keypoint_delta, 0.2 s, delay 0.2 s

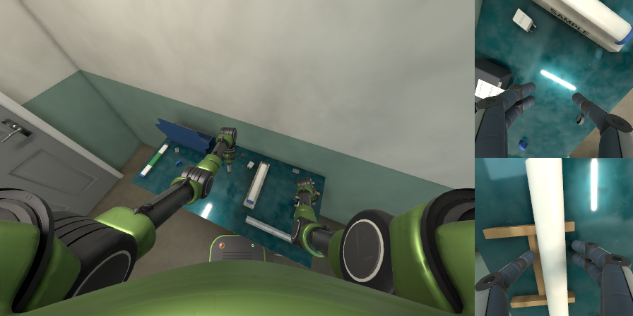R 422 1035 285, -3 100 2, -89 -3 45, 55, tips 0 -37 145, 12 35 147, -12 36 147. L -47 867 457, 0 100 0, 0 0 -100, 56, tips 0 37 146, 12 -36 147, -12 -36 147. Base. Camera 1060, 0 86 51, 100 0 0

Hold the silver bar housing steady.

R501499501489500505510500495t500507500i500494500m500494500 L500500500500500496500500505t500500500i500500500m500500500 B500500500
